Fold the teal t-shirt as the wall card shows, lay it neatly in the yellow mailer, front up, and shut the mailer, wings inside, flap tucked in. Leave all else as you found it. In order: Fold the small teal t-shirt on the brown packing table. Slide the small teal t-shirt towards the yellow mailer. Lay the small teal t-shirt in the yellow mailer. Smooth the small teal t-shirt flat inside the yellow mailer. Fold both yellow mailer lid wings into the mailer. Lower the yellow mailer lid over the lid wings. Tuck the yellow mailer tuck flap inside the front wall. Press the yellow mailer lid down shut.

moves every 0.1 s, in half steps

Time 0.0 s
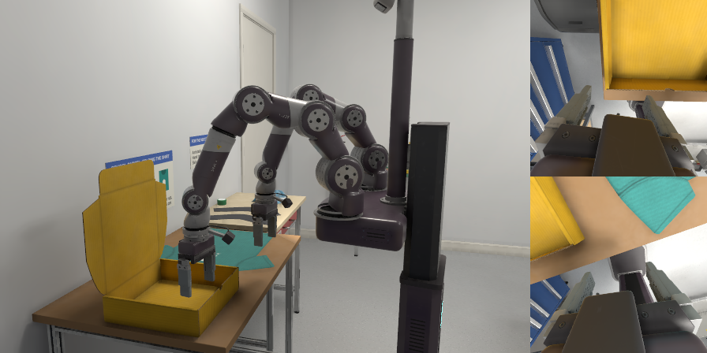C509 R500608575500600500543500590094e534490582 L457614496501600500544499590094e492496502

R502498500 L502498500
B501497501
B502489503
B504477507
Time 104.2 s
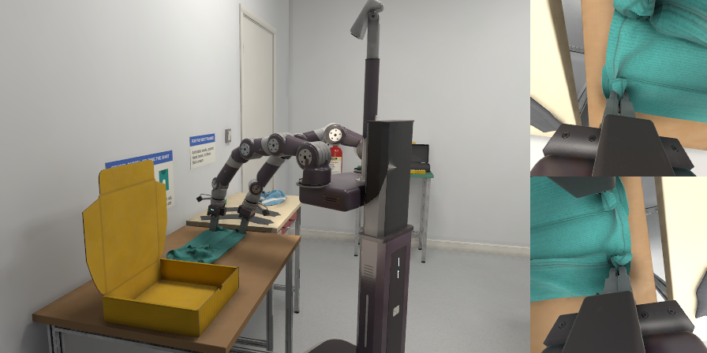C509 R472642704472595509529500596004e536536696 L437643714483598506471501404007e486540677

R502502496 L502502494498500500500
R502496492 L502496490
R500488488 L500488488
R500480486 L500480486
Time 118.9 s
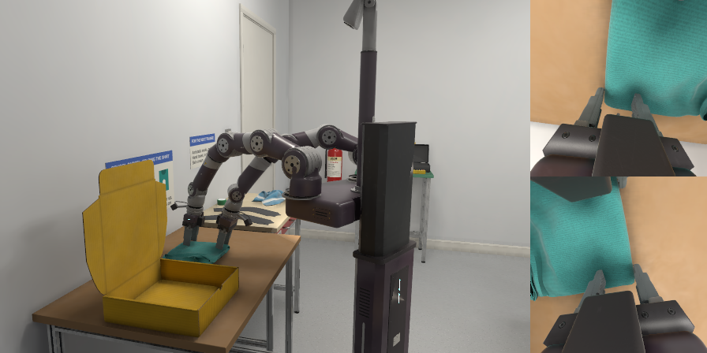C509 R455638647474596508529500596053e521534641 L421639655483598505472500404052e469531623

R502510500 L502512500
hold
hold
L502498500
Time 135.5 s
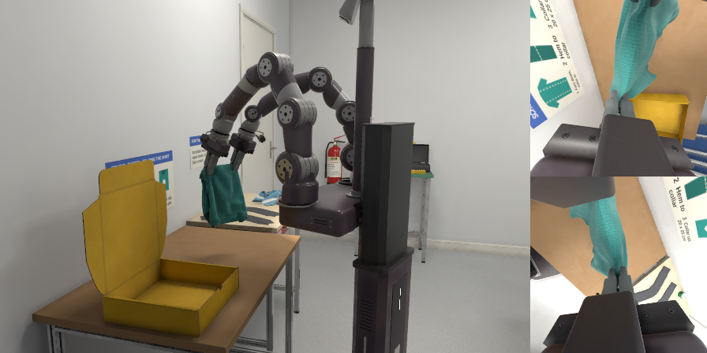C509 R466557639465593510426466558008e550472628 L445558611467593514574535443007e508468565

B477559543
B476562545
L502498496 B475563546
B475564547
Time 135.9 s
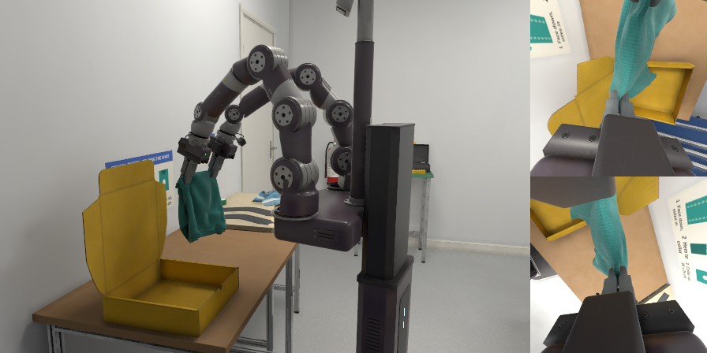C509 R451557597464593505419466547008e535472598 L433558566466593510581535453007e502468530

B475564546
B476561545
B478557542
B481552538
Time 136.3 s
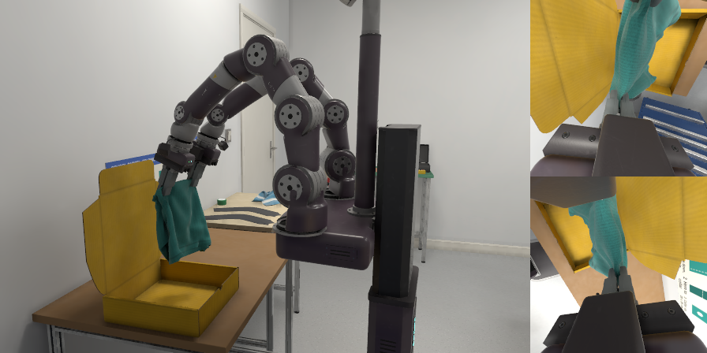C509 R441557554464593501413466536008e525472566 L428558521465593505587535465007e501468495

B483547533
B485540528
B488532523
B492523517
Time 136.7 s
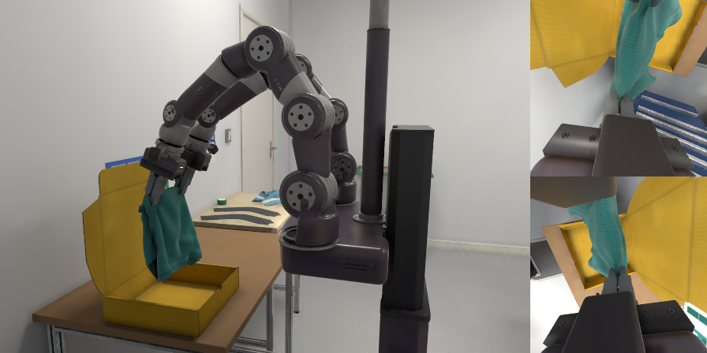C509 R438557528464593498410466529008e520472545 L428558494464593503589535472007e503468471

B495514510
hold
hold
hold
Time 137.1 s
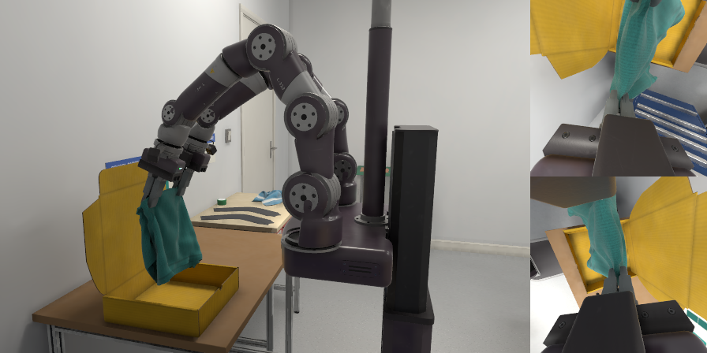C509 R438557525464593497410466528008e520472540 L428558491464593502590535473007e504468467

hold
hold
hold
hold
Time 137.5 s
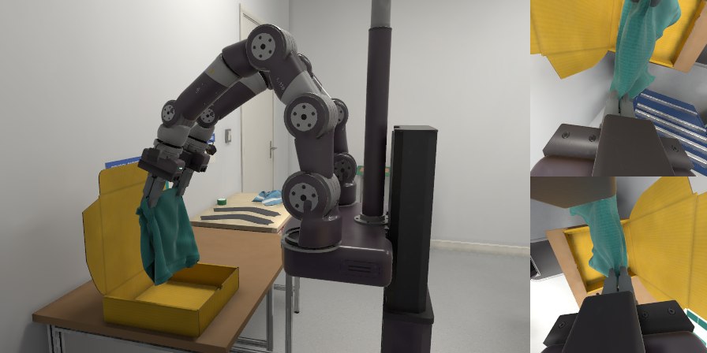C509 R438557525464593497410466528008e520472540 L428558491464593502590535473007e504468467

hold
hold
hold
hold
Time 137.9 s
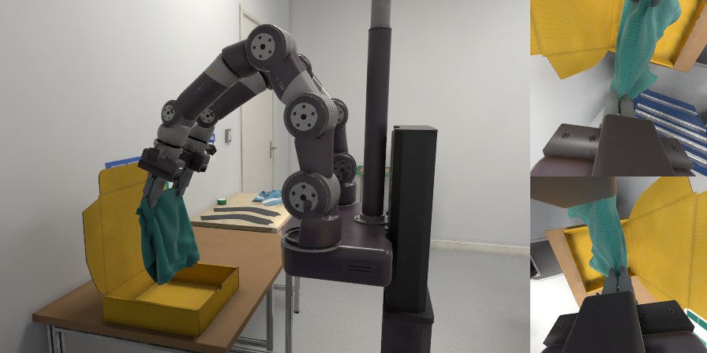C509 R438557525464593497410466528008e520472540 L428558491464593502590535473007e504468467

hold
hold
hold
hold
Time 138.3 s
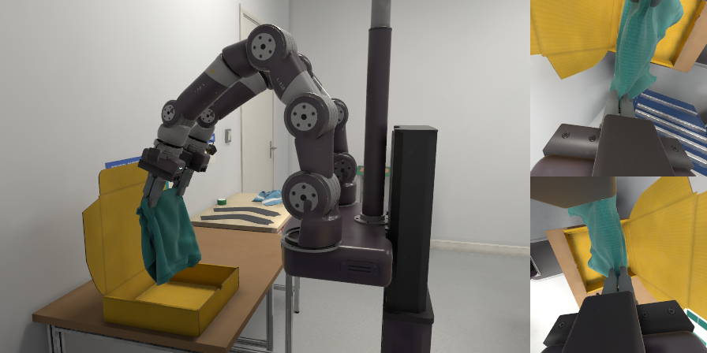C509 R438557525464593497410466528008e520472540 L428558491464593502590535473007e504468467

hold
hold
hold
hold
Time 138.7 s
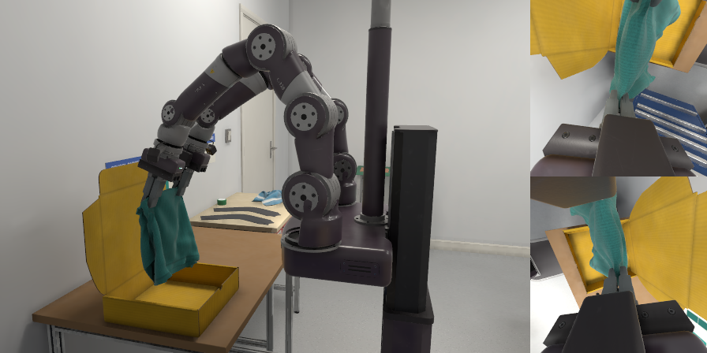C509 R438557525464593497410466528008e520472540 L428558491464593502590535473007e504468467

hold
hold
hold
hold
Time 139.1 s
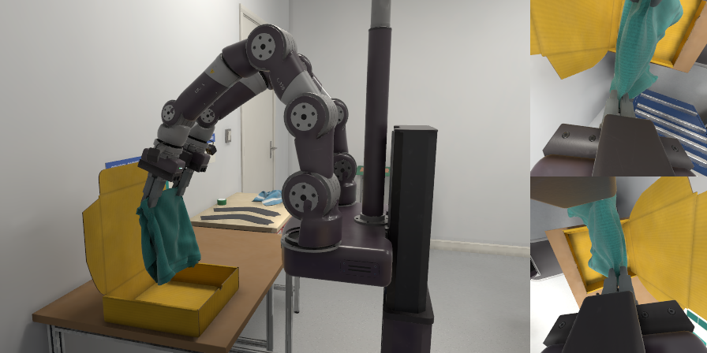C509 R438557525464593497410466528008e520472540 L428558491464593502590535473007e504468467

hold
hold
hold
hold
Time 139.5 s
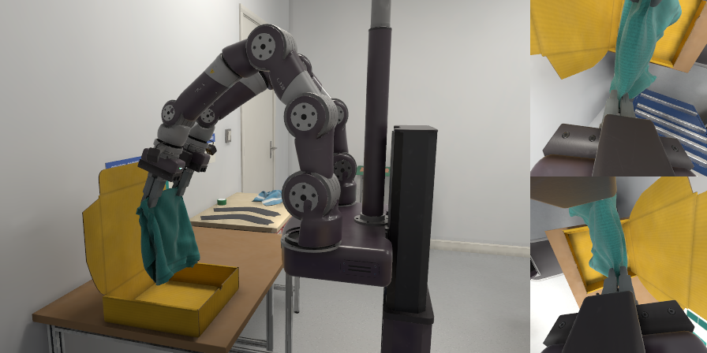C509 R438557525464593497410466528008e520472540 L428558491464593502590535473007e504468467

hold
hold
hold
hold
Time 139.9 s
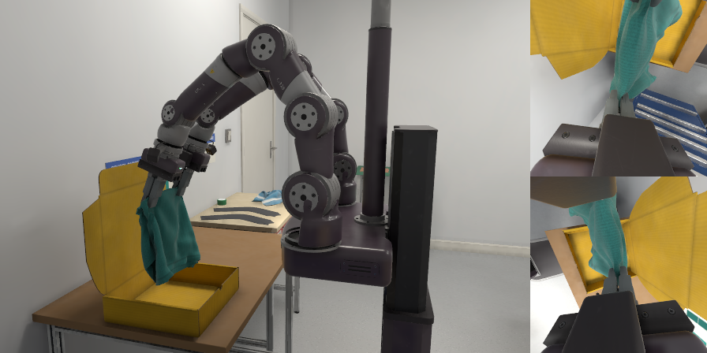C509 R438557525464593497410466528008e520472540 L428558491464593502590535473007e504468467

hold
hold
R502500506 L502498506
R500500512500498502500 L502496514500498500500
R498500520 L500496522500498502500
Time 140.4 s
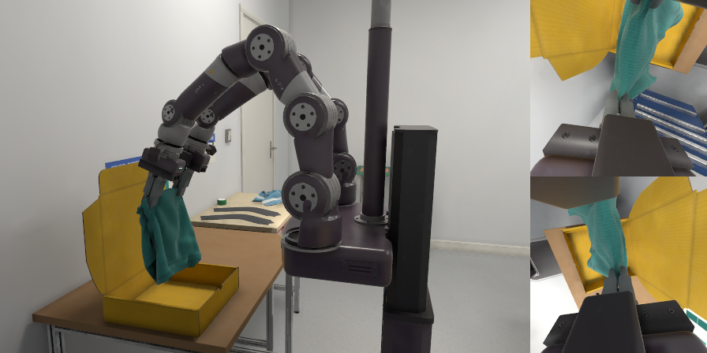C509 R438558526463593496410465527008e520472541 L428558493464593501590535473007e503468467

R498500528502500502500 L498498526
R498500532502500504500 L496500532502500504500
R496500536502500504500 L496500536504500504500
R492502542504500504500 L494502540504500504500
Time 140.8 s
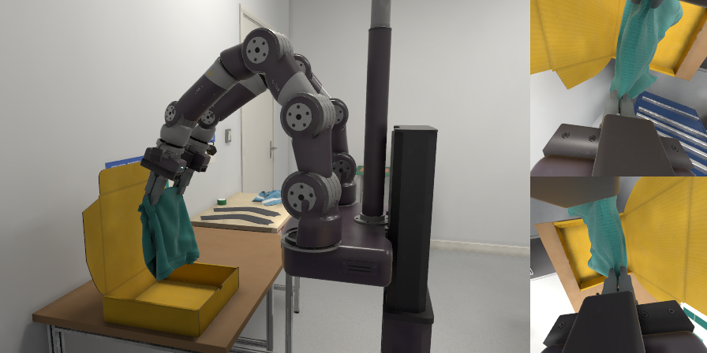C509 R436558534461592498411463527008e520472543 L426558500462592503589537474007e502469470

R490504544504500506500 L490502544504500506500
R488504542504500506500 L490504544
R488506540504502504500 L488506540502500504500
R486508536504502504500 L486506536504502506500
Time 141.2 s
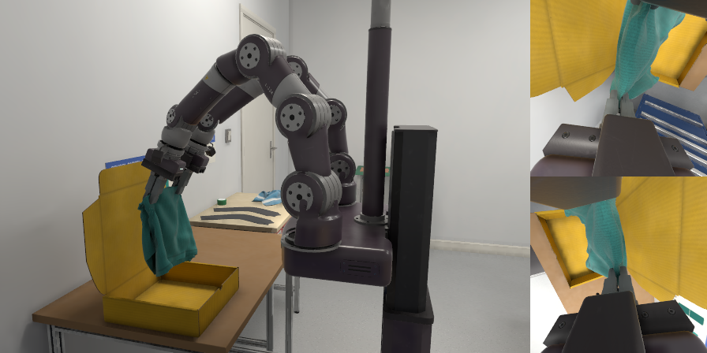C509 R433560543458591500412460527008e518473546 L423560509459591504588541474007e498471474

R484508532504500506500 L486508532504502506500
R484508530504500506500 L484508528504500506500
R482508526504500504500 L482510526
R478512524504502504500 L478514524502500504500
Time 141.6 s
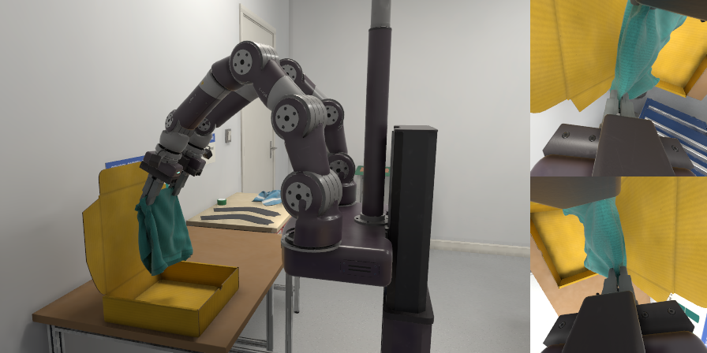C509 R429562549455589502414456526008e515475548 L419562515456590506586544474007e495474478

R474518524504502506500 L474518524504500506500
R472524522504502506500 L472522522504500506500
R472526522506500504500 L472526522504502506500
R474530520506500504500 L474528520
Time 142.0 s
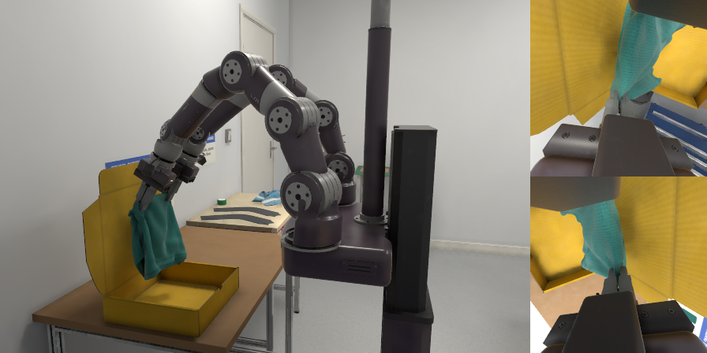C509 R422568554453588505415453525008e509479549 L412568520453588508584547475007e489478482

R476532516504502506500 L476530516502500504500
R482532512 L480530512502500506500
R486530508502500504500 L486530508
R490530504502500504500 L490532504502500504500
